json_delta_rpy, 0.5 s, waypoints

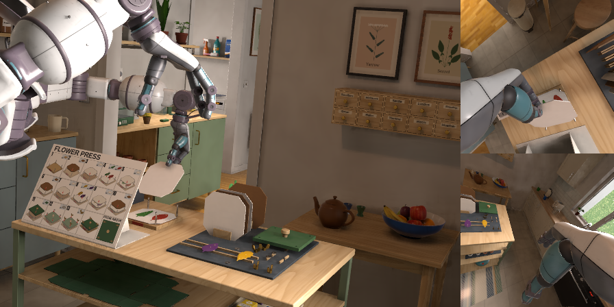R 392 -514 532, 1 -1 -100, 100 0 1, 119, tips 21 -14 152, 30 130 154, 6 130 155. L 627 400 209, -54 -47 -70, -41 -58 71, 0, tips 21 -50 153, 25 -67 155, 9 -56 78. Base. Camera 69 -1783 687, 34 92 -18, 94 -33 8

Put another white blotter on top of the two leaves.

{"right": {"position": {"x": 0.3, "y": -0.1, "z": -0.1}, "rotation": {"roll": 0.0, "pitch": 0.1, "yaw": 0.0}, "thumb": {"thumb_x": -0.1, "thumb_y": 0.1, "thumb_z": 0.0}, "index": {"index_x": 0.0, "index_y": -0.1, "index_z": 0.0}, "middle": {"middle_x": -0.1, "middle_y": -0.1, "middle_z": 0.0}}, "left": {"position": {"x": -24.4, "y": -11.4, "z": -91.6}, "rotation": {"roll": -6.9, "pitch": 8.3, "yaw": -1.2}, "thumb": {"thumb_x": 0.9, "thumb_y": -8.0, "thumb_z": -3.2}, "index": {"index_x": 1.0, "index_y": 8.8, "index_z": -3.0}, "middle": {"middle_x": 0.0, "middle_y": 0.0, "middle_z": -0.1}}, "base": {"forward": -0.1, "left": 0.1, "turn_left": 0.0}}
